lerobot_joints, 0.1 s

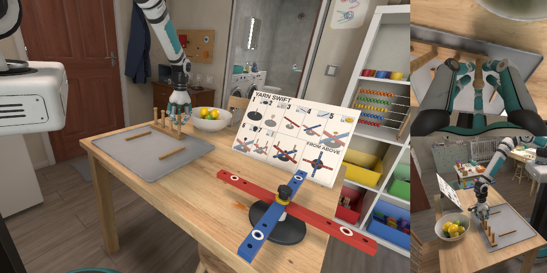R joints -34 59 78 0 43 146, 580 355 849, 0 0 -100, -37 -93 1, 33, tips 0 -25 147, 23 -8 146, 14 20 146, -14 19 146, -24 -8 146. Torso joints 754. Base. Camera 198 -474 1175, 50 77 -40, 85 -51 8
{"j1.pos": -34.3, "j2.pos": 58.8, "j3.pos": 77.9, "j4.pos": -0.1, "j5.pos": 43.4, "j6.pos": 146.0, "grip.pos": 21, "thumb_x.pos": 0.0, "thumb_y.pos": -24.7, "thumb_z.pos": 146.9, "index_x.pos": 23.4, "index_y.pos": -7.7, "index_z.pos": 146.3, "middle_x.pos": 14.5, "middle_y.pos": 19.7, "middle_z.pos": 146.5, "ring_x.pos": -14.4, "ring_y.pos": 19.4, "ring_z.pos": 146.5, "little_x.pos": -23.6, "little_y.pos": -7.7, "little_z.pos": 146.3, "t1.pos": 754.3, "forward.pos": 0.0, "left.pos": 0.0, "turn_left.pos": 0.0}

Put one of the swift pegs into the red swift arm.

{"j1.pos": -34.2, "j2.pos": 59.4, "j3.pos": 77.8, "j4.pos": -0.1, "j5.pos": 42.8, "j6.pos": 146.0, "grip.pos": 21, "thumb_x.pos": 0.0, "thumb_y.pos": -24.7, "thumb_z.pos": 147.1, "index_x.pos": 23.6, "index_y.pos": -7.6, "index_z.pos": 146.3, "middle_x.pos": 14.5, "middle_y.pos": 19.8, "middle_z.pos": 146.4, "ring_x.pos": -14.4, "ring_y.pos": 19.6, "ring_z.pos": 146.4, "little_x.pos": -23.7, "little_y.pos": -7.6, "little_z.pos": 146.3, "t1.pos": 754.4, "forward.pos": 0.0, "left.pos": 0.0, "turn_left.pos": 0.0}
